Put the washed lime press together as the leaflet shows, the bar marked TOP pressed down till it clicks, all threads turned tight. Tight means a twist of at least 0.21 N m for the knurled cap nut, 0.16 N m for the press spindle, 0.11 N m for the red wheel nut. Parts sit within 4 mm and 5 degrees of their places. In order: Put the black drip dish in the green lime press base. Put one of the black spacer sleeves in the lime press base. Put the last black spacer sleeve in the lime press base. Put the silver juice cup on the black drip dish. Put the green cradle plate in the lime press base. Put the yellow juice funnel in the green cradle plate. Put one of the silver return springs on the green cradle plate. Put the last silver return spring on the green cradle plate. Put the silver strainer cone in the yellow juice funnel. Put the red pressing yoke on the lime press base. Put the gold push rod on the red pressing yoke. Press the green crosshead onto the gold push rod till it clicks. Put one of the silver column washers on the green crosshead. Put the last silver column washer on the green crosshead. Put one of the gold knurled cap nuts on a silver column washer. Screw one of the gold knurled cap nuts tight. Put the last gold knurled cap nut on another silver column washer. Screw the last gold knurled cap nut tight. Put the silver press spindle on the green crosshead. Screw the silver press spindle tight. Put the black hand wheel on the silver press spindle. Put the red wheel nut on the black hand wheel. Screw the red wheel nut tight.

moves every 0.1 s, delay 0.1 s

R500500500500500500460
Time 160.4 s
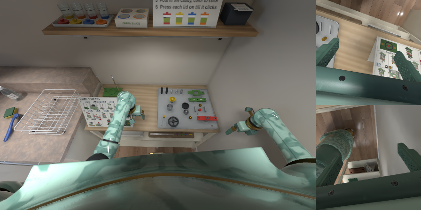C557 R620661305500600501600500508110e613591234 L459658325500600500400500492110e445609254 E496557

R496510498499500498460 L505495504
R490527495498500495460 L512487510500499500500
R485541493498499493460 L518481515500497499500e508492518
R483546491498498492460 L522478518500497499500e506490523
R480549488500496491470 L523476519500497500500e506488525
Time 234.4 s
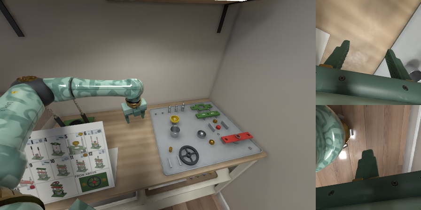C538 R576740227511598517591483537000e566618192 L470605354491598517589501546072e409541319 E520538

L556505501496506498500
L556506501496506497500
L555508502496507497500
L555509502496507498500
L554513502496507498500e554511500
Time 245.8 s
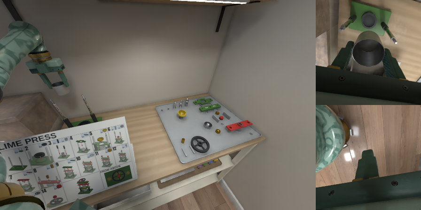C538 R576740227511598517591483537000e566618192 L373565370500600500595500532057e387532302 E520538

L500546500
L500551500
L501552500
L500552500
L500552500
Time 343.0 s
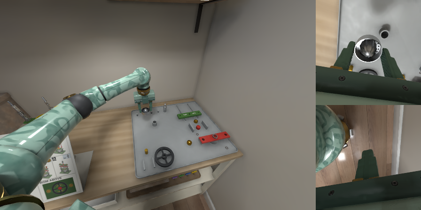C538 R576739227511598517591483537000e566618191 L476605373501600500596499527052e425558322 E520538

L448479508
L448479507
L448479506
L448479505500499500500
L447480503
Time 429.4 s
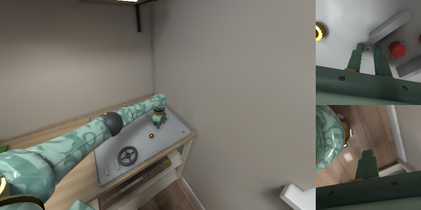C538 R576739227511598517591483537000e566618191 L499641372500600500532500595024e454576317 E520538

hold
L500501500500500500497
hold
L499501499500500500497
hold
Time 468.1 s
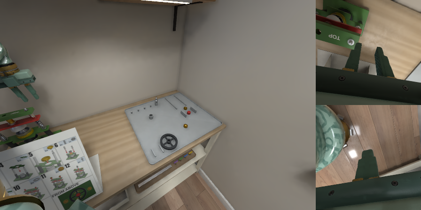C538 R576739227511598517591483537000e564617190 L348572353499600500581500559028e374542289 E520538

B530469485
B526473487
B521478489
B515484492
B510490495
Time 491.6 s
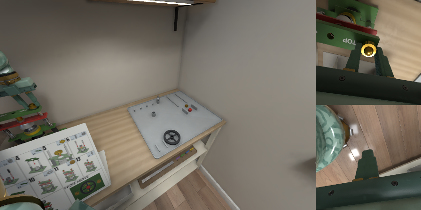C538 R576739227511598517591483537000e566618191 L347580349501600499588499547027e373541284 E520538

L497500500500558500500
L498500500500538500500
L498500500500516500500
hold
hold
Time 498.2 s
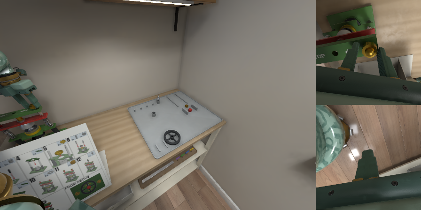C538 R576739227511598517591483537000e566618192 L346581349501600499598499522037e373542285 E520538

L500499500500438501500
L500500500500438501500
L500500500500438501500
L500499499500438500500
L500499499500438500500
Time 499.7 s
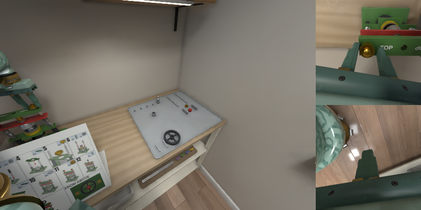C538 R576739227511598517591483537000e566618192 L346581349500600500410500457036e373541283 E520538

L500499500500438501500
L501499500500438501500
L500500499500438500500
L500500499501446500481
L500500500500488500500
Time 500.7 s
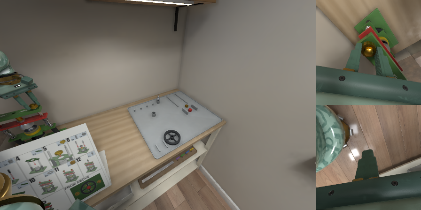C538 R576739227511598517591483537000e566618192 L346581349499600501457500410027e373541283 E520538

L500499498499563500500
L500499498500563500500
L500499497500563500500
L499499497499563500500
L499499497499563500500
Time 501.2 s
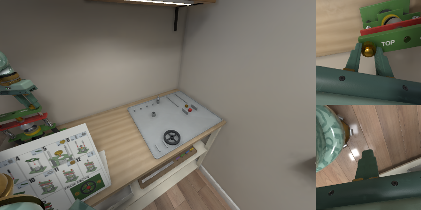C538 R576739227511598517591483537000e566618192 L346581350500600502400500500027e372541283 E520538

L499499497499563500500
L498500497499563500500
L498500497499563500500
L498500497500563500500
L497500498500563500500e499499500
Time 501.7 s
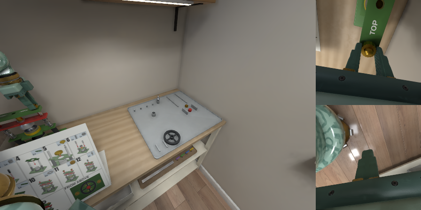C538 R576740227511598517591483537000e566618192 L347581350501600501457500590027e373542284 E520538

L497500498500563500500
L498500498499563500500
L498500498500563500500
L498500499500563500500
L498500499500563500500
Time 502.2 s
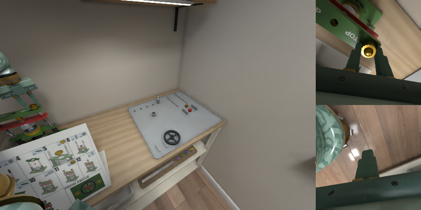C538 R576740227511598517591483537000e566618192 L347581349501600500563499578026e373543284 E520538

L498500499500563500500
L498500499500563500500e498498498
L498500499500559500500
L498500499500538500500
hold
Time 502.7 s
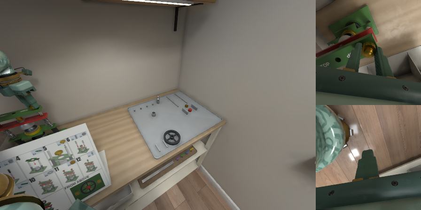C538 R576739227511598517591483537000e566618192 L346581349500600499598500479026e373543285 E520538

hold
hold
L499500499500476500510
L499500499500451500500
L499499499500438500500
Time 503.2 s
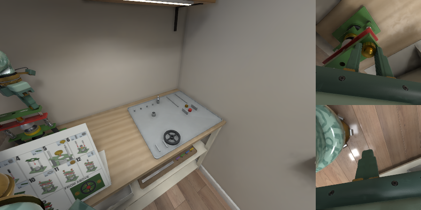C538 R576739227511598517591483537000e566618192 L346581349500600499598500478031e373542284 E520538

L500499500500438501500
L501499500500438501500
L501500500500438501500
L500499500500438500500
L500500500500438500500
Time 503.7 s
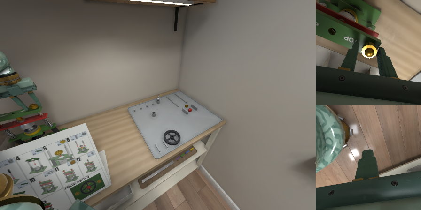C538 R576739227511598517591483537000e566618192 L346581349500600499563500578036e373542284 E520538

L500500500500438501500
L500499499500438501500
L500499499500438500500
L500500500500437500500
L500500500500438500500
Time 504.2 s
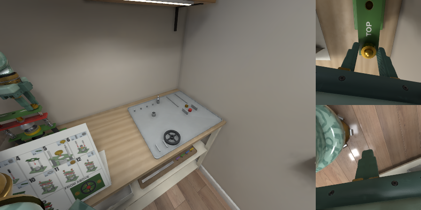C538 R576739227511598517591483537000e566618192 L346581349501600500457500590036e373542284 E520538

L500500500500438501500
L500499499500438501500
L500499500500438500500
L500499500500438500500
L500500500500438500500
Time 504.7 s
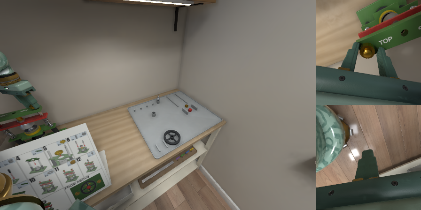C538 R576739227511598517591483537000e566618192 L346581349500600501400500500036e372541283 E520538

L501500499500438501500
L500500499500438501500
L500499500501438500500
L500499500501438500500
L500499500500438500500
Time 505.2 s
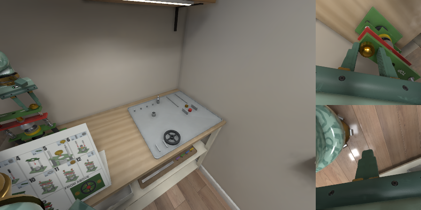C538 R576739227511598517591483537000e566618192 L346581349499600500457500410036e372541283 E520538

L501500500500446500481
L501500500500487500500
L500500499500533500500
L500500499500558500500
L500500499500563500500
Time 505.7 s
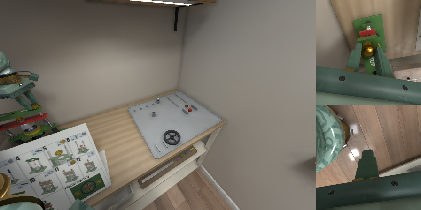C538 R576739227511598517591483537000e566618192 L346581349499600500500500400026e373542284 E520538

L500500498500563500500
L500500498499563500500
L500500498499563500500
L500500498499563500500
L500500497499563500500
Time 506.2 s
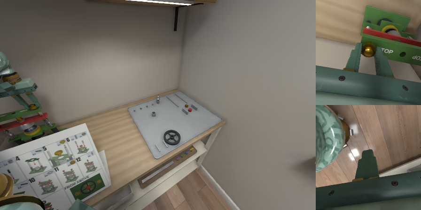C538 R576739227511598517591483537000e566618192 L346581350499600501410500456026e372541283 E520538

L499500497499564500500
L499500497499563500500
L499500497499563500500
L498500497499563500500
L498500497499563500500e500499502
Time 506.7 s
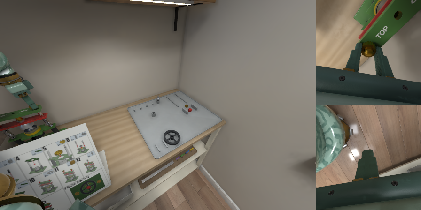C538 R576739227511598517591483537000e566618192 L347581350500600501422499562026e372542283 E520538

L498500498499563500500
L498500498499563500500
L497500498499563500500
L497500498500563500500
L497500498500563501500
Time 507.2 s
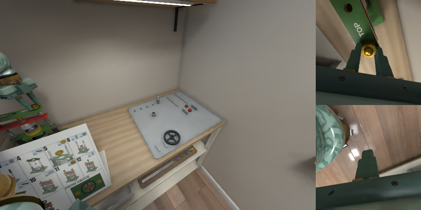C538 R576740227511598517591483537000e566618193 L347581350501600500522500597026e373543284 E520538

L497500499500563501500
L497500499500563500500
L498500499500563500500e499499500
L498500500500563500500
L498500500500559500500
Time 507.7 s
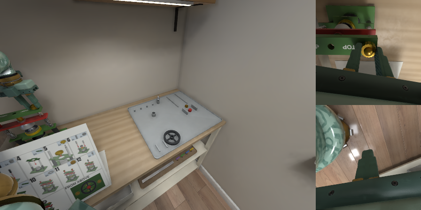C538 R576740227511598517591483537000e566618193 L347582349500600499598500522026e373543285 E520538

L498500500500538500500
L499500500500515500500
hold
hold
L499500500500478500510
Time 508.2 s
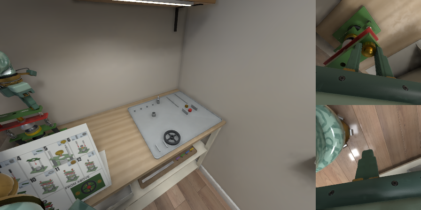C538 R576740227511598517591483537000e566618193 L347582349500600499594500467026e373543285 E520538

L499500500500456500500
L499500500500445500500
L500500500500444500500
L501499499500444501500
L501499499500444501500
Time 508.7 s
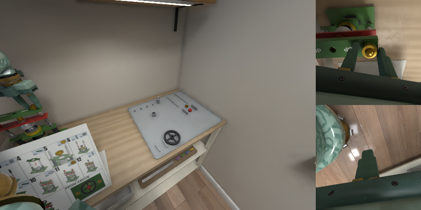C538 R576740227511598517591483537000e566618193 L346582349501600499593500536036e373543285 E520538

L500499500500444501500
L499500500500444500500
L500500500500444500500
L500499500500445500500
L501499499500445501500
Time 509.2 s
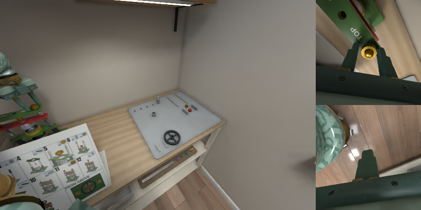C538 R576740227511598517591483537000e566618193 L346582349501600500519500598036e373543284 E520538

L500500499500444501500
L500500500500444500500
L500499500500444500500
L501500500500445500500
L500500500500445500500
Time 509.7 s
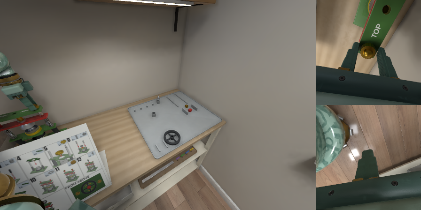C538 R576740227511598517591483537000e566618193 L346582349501600500427500568036e373542284 E520538

L500499500500444500500
L500499500500449501481
L500500500500475501500
L499500498500503500500
L499500499500523500500
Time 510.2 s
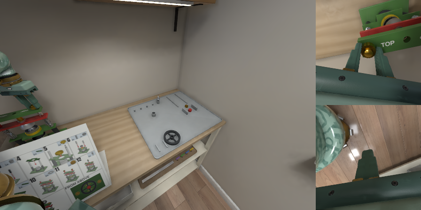C538 R576740227511598517591483537000e566618193 L346582350500600501400500492027e372542283 E520538

L499500499500531500500
L499500499500535500500
L499500499500535500500
L499500498500535500500
L499500498499535500500
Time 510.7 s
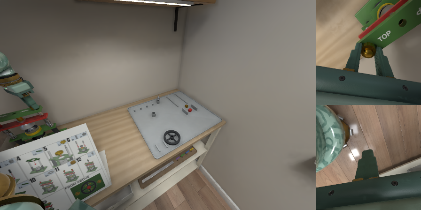C538 R576740227511598517591483537000e566618193 L346582350500600501409500542027e372542283 E520538

L499500498499535500500
L499500498500535500500
L499500498500535500500
L499500498499535500500
L499499498499535500500
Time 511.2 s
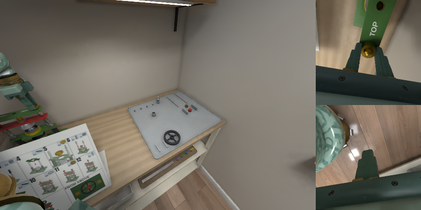C538 R576740227511598517591483537000e566618193 L346582350501600501451499587027e372542283 E520538

L499499498499535500500
L499499498499535500500
L499499498500535500500
L499499498500535500500
L499499498500535500500
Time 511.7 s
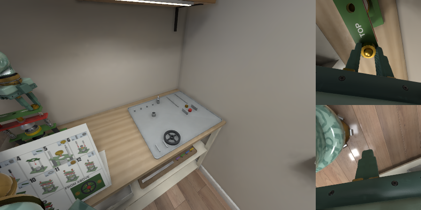C538 R576740227511598517591483537000e566618193 L347582350501600500511500599027e373543284 E520538

L499499498500535500500
L499499498499535500500
L499499498499535500500
L499499498500534500500
L499499498500534500500
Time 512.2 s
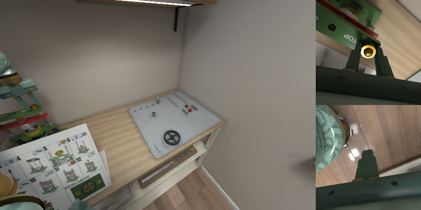C538 R576740227511598517591483537000e566618193 L347582350501600500567500574027e373544285 E520538

L499499498500535500500
L499499498500535500500
L499499498500534500500
L500500499500491500500
L500500500500478500500
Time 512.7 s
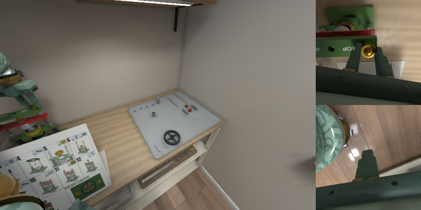C538 R576740227511598517591483537000e566618193 L347582350500600500597500523027e373544285 E520538

hold
hold
hold
L499500499500510500500
L499500499500520500500
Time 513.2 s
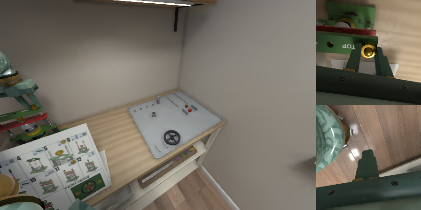C538 R576740227511598517591483537000e566618193 L347582350501600500592499540026e373544285 E520538

L499500499500526500500
L500500500500527500500
L500500500500527500500
L500500500500525500500
L500500499500516500500
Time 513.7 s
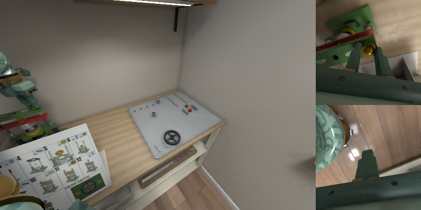C538 R576740227511598517591483537000e566618193 L347582350500600500600500496026e373544285 E520538

L500499499500507500500
hold
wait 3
L500499500
hold
hold
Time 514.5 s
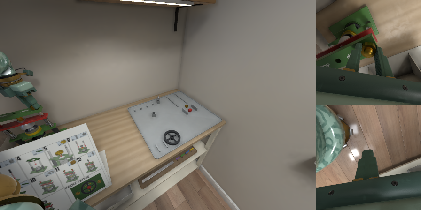C538 R576740227511598517591483537000e566618193 L347582350500600500599500486026e373544285 E520538

L500499500500507500500
L500499500500513500500
L500499500500511500500
hold
hold
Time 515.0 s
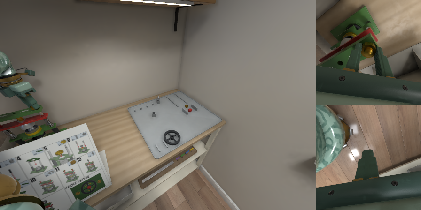C538 R576740227511598517591483537000e566618193 L347582350500600500597500476026e374545285 E520538

hold
hold
L501499500500501500514
hold
hold
hold
